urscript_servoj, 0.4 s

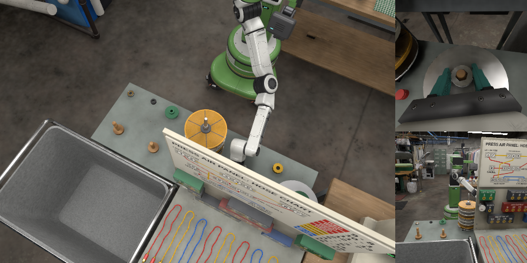R joints -49 58 70 46 -31 -31 152, 1050 289 41, 74 28 -61, 36 -93 0, 49. Torso joints 383. Base. Camera 1382 264 1548, -33 -17 -93, -44 90 -1
servoj([-0.8597, 1.0094, 1.2136, 0.7979, -0.5474, -0.5477, 2.6484])
rq_move(121)
set_torso([0.383])
set_base([0.000, 0.000, 0.0000])

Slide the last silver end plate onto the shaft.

servoj([-0.9210, 1.0386, 1.2188, 0.9401, -0.5490, -0.6620, 2.6288])
rq_move(148)
